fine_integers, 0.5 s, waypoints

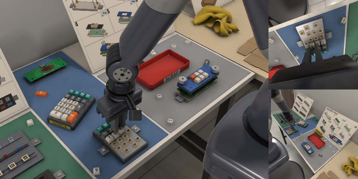R 397 201 849, 12 -2 -99, 12 99 0, 14. Base. Camera -10 604 1477, 49 -57 -66, -76 -65 0
39680,20050,84897,1809,30164,-166,1426,0,0,0

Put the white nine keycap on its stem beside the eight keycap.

39703,19956,84643,1797,30164,-252,2925,0,0,0
